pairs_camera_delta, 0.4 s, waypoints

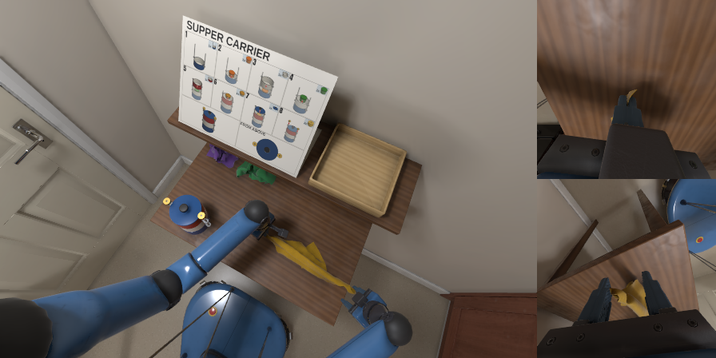R 276 393 871, -18 9 98, -73 65 -20, 47. L -17 198 982, 8 44 89, 63 -72 30, 2. Base. Camera 1037, 2 -40 -92

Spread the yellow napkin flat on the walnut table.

R: position x=+0 y=+1 z=+14 rotation rx=-6.6 ry=+7.5 rz=-3.1 | L: position x=-32 y=-31 z=+6 rotation rx=-0.7 ry=-0.3 rz=-1.7 grip=-2 | base forward=+0 left=+0 turn_left=+0.0
